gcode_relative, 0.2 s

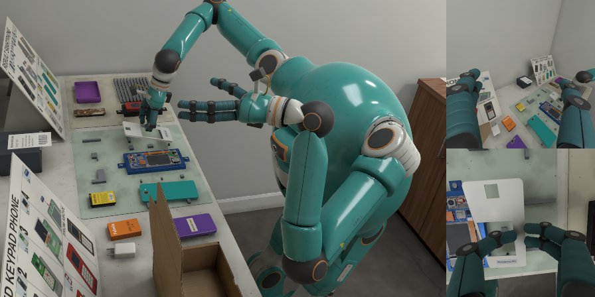R 401 -407 57, 23 -11 -97, -20 -98 7, 10, tips 0 -14 129, 12 12 130, -12 12 130. L 459 61 403, 63 -78 -7, -78 -63 1, 126, tips 0 75 145, 12 -74 147, -12 -74 147. Base. Camera 876 842 846, -44 -72 -54, -88 47 10

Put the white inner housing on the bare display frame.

T1 G91 G1 X6.8 Y46.7 Z-1.3 A2.8 B4.1 C0.5 S0.0
